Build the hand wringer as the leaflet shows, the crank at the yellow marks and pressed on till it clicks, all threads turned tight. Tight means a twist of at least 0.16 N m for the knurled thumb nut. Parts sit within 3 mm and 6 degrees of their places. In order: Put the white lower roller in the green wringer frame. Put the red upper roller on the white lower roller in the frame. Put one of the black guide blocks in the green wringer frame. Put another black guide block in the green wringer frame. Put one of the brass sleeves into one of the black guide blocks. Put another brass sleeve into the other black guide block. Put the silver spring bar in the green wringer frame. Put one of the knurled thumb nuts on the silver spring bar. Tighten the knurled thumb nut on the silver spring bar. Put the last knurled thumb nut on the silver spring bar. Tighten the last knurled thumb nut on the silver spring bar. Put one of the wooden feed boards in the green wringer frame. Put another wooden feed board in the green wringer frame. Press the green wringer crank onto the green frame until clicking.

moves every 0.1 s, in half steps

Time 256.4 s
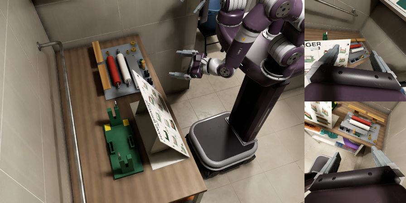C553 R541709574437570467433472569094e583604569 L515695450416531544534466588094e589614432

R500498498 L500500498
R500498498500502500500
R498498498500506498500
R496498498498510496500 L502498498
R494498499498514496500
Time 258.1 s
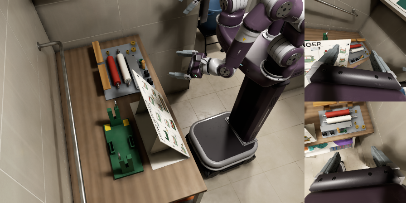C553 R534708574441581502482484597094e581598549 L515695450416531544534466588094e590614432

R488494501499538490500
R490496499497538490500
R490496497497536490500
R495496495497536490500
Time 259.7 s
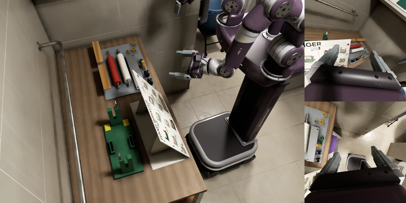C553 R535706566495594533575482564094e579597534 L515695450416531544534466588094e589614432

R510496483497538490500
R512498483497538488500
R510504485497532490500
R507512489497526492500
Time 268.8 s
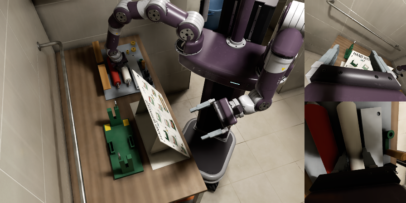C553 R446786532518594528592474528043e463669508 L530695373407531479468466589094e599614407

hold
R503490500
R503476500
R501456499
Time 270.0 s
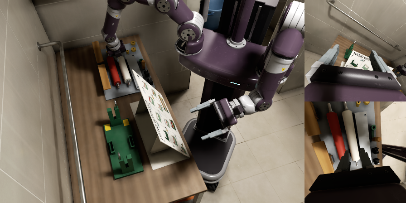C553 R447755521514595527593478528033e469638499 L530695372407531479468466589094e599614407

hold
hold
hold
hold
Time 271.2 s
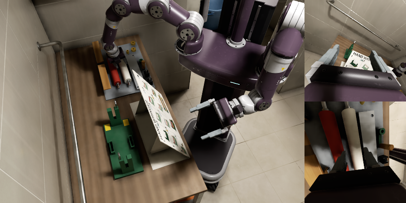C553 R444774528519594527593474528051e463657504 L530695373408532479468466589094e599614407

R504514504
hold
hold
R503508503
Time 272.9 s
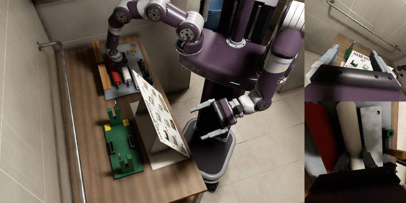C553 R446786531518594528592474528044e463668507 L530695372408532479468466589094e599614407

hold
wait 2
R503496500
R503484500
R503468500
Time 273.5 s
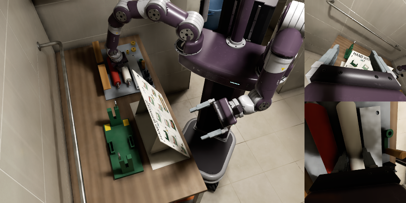C553 R446784531518594527593474528044e463667507 L530695373408532479468466589094e599614407

R501446499
R502428496
R502414487
R503406476500500503500
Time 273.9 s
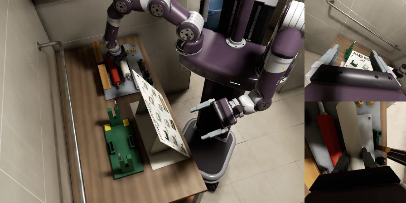C553 R446770529517595527593475528044e465655506 L530695373407531479468466589094e599614407

R503404459498500504500
R503406443497500506500
R504416427498500507500
R504428412497500508500
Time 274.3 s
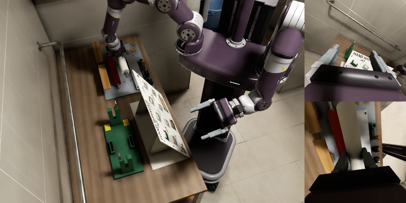C553 R447752517512596526594480528044e470637498 L530695373408531479468466589094e599614407

R505442401495500510500
R505452395495500510500
R507460391495500510500
R505462390495500513500
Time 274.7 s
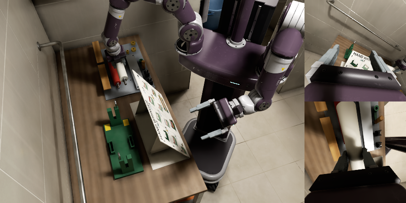C553 R448744498506597524595487528044e476626484 L530695372408532479468466589094e599614407

R505464390495500513500
R505464390494500511500
R507464388494500511500
R505464390495500513500
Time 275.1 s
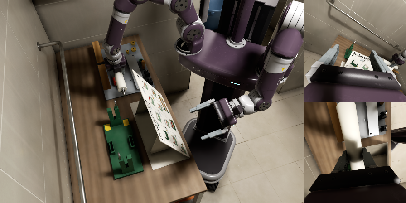C553 R449738475498598521596496528044e482621471 L530695372408532479468466589094e599614407

R507464391495500513500
R507464391494500511500
R505462390494500511500
R505462390495500513500
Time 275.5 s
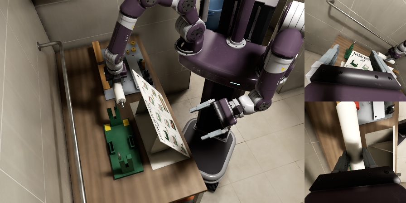C553 R450730450488598519596506528044e490617460 L530695372408532479468466589094e599614407

R507462388495498513500
R507464388494498511500
R505464390494500511500
R505468390495500513500
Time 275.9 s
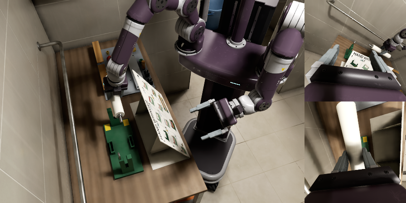C553 R451724427481597517595514527044e496617450 L530695372408532479468466589094e599614407

R507480391495500513500
R507494394495498513500
R506514408495498510500
R505530425494498508500
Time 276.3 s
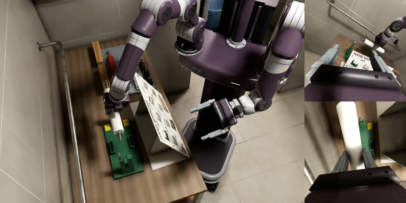C553 R451726406473595515594522528044e498622439 L530695372408532479468466589094e599614407

R505540446495500507500
R505546463
R504550475
R504550483497498503500
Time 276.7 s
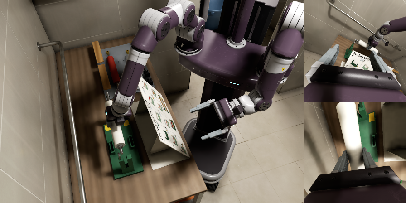C553 R452737399471595513593525527044e496631432 L530695372408532479468466589094e599614408

R505552490
R505550493
R503544497
R503534500
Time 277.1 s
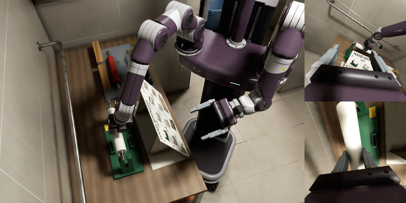C553 R452748398470595513593525527044e494640428 L530695372408532479468466589094e599614408

R504516502
hold
hold
hold
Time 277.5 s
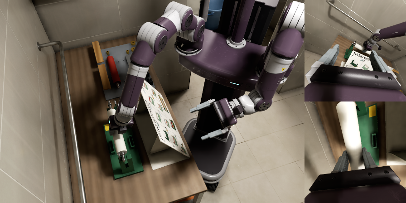C553 R452750398470595512593526527044e494642427 L530695372407531479468466589094e599614408

R504496504501502501500
R505498509
R508500512501500501500
R508498512501500501500
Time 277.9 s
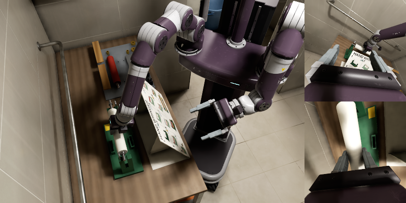C553 R453751399470594513593526527044e494642427 L530695372407532479468466589094e599614407

R508498509
hold
R503500500
R501504501
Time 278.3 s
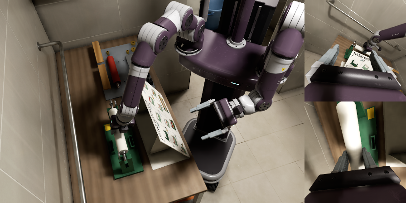C553 R453752400470594514593526527044e494642427 L530695372407531479468466589094e599614407

R501506501
R504510502
R504520502
R504530502
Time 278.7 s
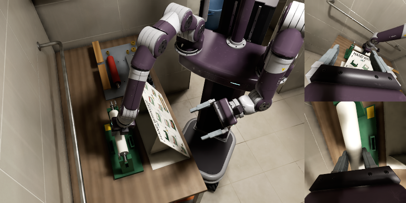C553 R453756400469594514593526527044e494645426 L530695372407531479468466589094e599614407

R503538500
R503546500
R504548502
R504548502
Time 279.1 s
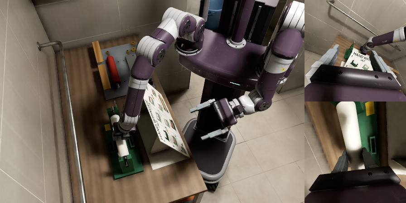C553 R453767400469594514593526527044e492654424 L530695372408532479468466589094e599614407

R503542500
R504534502500500500500
R504516502
R503502500
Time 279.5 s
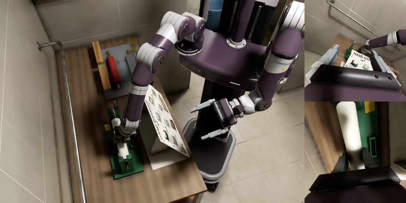C553 R453773400469594515593526527044e492660423 L530695372407531479468466589094e599614407

hold
hold
R501504501499500499510
hold
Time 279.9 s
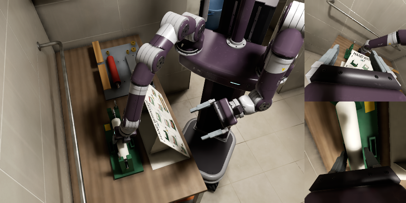C553 R453774400469594515593526527054e492661423 L530695372407531479468466589094e599614407

hold
hold
hold
hold
hold
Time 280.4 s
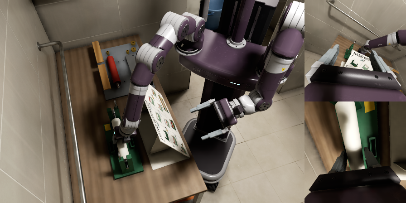C553 R453774400470594514593526527054e491661423 L530695372407531479468466589094e599614407

R507484499
R510470496
R514456495
R514446495
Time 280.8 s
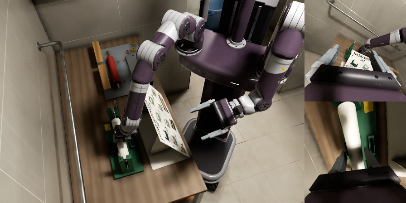C553 R455769399469594514593526527054e493656423 L530695372407531479468466589094e599614407

R513428496
R510412502
R502404514
R496404531
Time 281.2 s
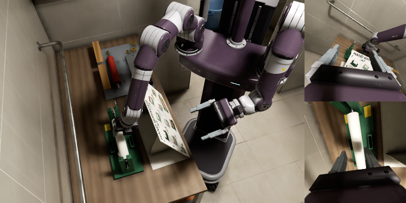C553 R456752400469594514593526527054e496642427 L530695372407531479468466589094e599614407

R492416553
R489430575
R486452594
R485472605
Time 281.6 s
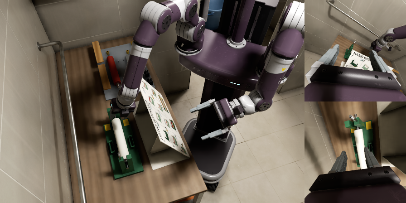C553 R454737414470594513593526527054e497627438 L530695372407531479468466589094e599614407

R485488611
R485496614
R485502614501500499500
R485504614
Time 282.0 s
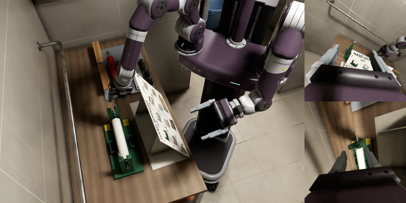C553 R450736437470594513593526527054e495622452 L530695372407531479468466589094e599614407

R485504614e495500566 Le499500499
R485504614501500501500
R485502614
R485502614
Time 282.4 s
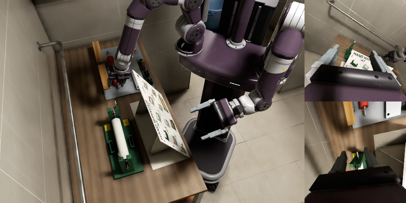C553 R446737460470594513593526527054e494622466 L530695372407531479468466589094e599614407

R485504614
R485504614
R485504614
R485504614503500500500
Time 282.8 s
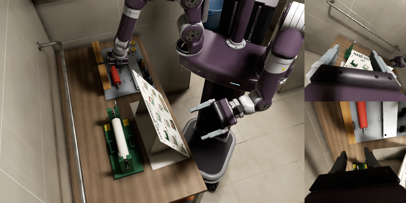C553 R442739483470595512593526527054e491622479 L530695372407531479468466589094e599614407

R485506614
R483510612
R483520610501500501500
R485532605
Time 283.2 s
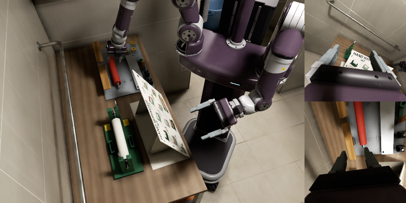C553 R438742506470595512593526528054e486625493 L530695372407531479468466589094e599614407

R488548594
R491562579
R492574556
R495582537
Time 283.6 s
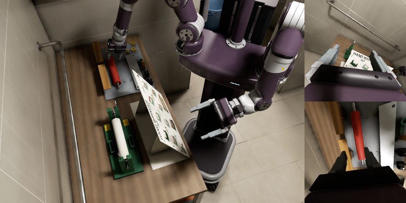C553 R436755522470595512593526528054e481638504 L530695373407531479468466589094e599614407

R496588520
R494588508501500501500
R493568504
R493546504
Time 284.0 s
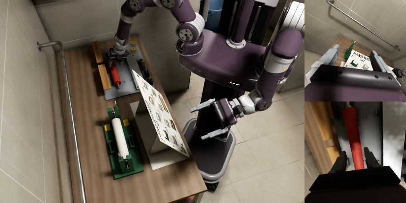C553 R434772525470595512593525528054e480655507 L530695373408532479468466589094e599614407

R496522504
hold
hold
hold
